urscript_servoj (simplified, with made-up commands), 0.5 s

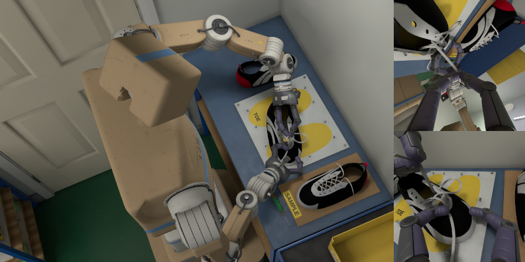R joints 0 9 -44 82 10 -14 116, 420 -41 43, 77 45 -45, 38 -89 -25, 34, tips 0 -26 130, 0 25 131. L joints 69 8 -105 43 -34 51 -96, 417 -4 138, -24 -82 -53, 64 -54 54, 0, tips 0 6 146, 0 -4 147. Torso joints 620. Base. Camera 51 -580 1660, 5 43 -90, 92 -37 -12
right: servoj([0.0054, 0.1621, -0.7731, 1.4314, 0.1732, -0.2435, 2.0268])
right: rq_move(187)
right: set_thumb([0.000, -0.026, 0.130])
right: set_index([0.000, 0.025, 0.131])
left: servoj([1.1975, 0.1412, -1.8297, 0.7418, -0.5972, 0.8912, -1.6758])
left: rq_move(255)
left: set_thumb([0.000, 0.006, 0.146])
left: set_index([0.000, -0.004, 0.147])
set_torso([0.620])
set_base([0.000, 0.000, 0.0000])

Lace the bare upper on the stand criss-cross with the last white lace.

right: servoj([0.0073, 0.1562, -0.7754, 1.4165, 0.1789, -0.2385, 2.0212])
right: rq_move(186)
right: set_thumb([0.000, -0.026, 0.132])
right: set_index([0.000, 0.025, 0.130])
left: servoj([1.1140, -0.0237, -1.6113, 0.4493, -0.7956, 1.0690, -1.2353])
left: set_thumb([0.000, -0.014, 0.135])
left: set_index([0.000, 0.025, 0.128])
